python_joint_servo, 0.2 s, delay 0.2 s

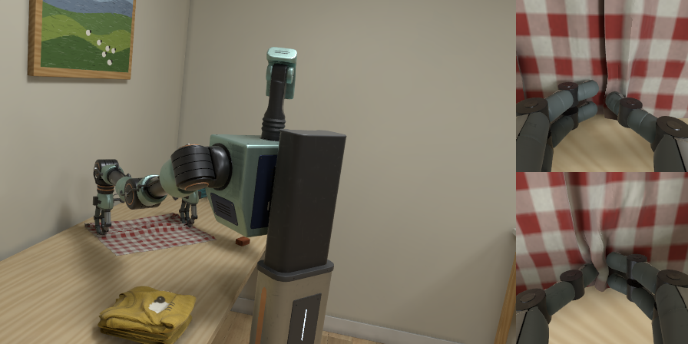R joints 59 -9 36 -5 -95 9, 673 -144 17, 0 0 -100, 100 -3 0, 9, tips 0 -14 145, 12 12 146, -12 13 146. L joints 58 -2 39 -1 -96 0, 677 216 21, 0 0 -100, -100 3 0, 7, tips 0 12 145, 12 -11 146, -12 -12 146. Torso joints 647. Base. Camera -962 892 646, 75 -63 -19, -62 -77 12
right.servo_j([1.021, -0.159, 0.628, -0.086, -1.652, 0.162])
right.gripper.move(0.009)
right.move_thumb(0.000, -0.014, 0.145)
right.move_index(0.012, 0.012, 0.146)
right.move_middle(-0.012, 0.013, 0.146)
left.servo_j([1.011, -0.038, 0.672, -0.020, -1.679, -0.002])
left.gripper.move(0.007)
left.move_thumb(0.000, 0.012, 0.145)
left.move_index(0.012, -0.011, 0.146)
left.move_middle(-0.012, -0.012, 0.146)
torso.move(0.647)
base.move(0.000, 0.000, 0.000)

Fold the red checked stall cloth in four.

right.servo_j([1.022, -0.158, 0.618, -0.085, -1.644, 0.162])
right.gripper.move(0.011)
right.move_thumb(0.000, -0.015, 0.145)
right.move_index(0.012, 0.013, 0.146)
right.move_middle(-0.012, 0.014, 0.146)
left.servo_j([0.960, -0.040, 0.768, -0.025, -1.719, -0.004])
left.gripper.move(0.016)
left.move_thumb(0.000, 0.017, 0.146)
left.move_index(0.012, -0.016, 0.147)
left.move_middle(-0.012, -0.016, 0.147)
